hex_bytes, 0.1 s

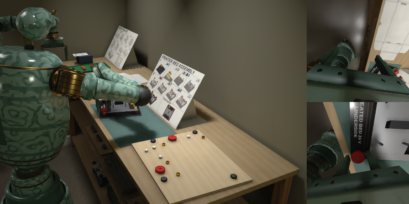R -255 678 1411, 0 100 0, 90 0 44, 48. L -562 481 1671, 0 100 0, 94 0 34, 110. Base. Camera 720, 0 41 91, 100 -1 0

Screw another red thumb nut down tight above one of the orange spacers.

8038077F67E67FA54A8F2800800800800800800000800800800
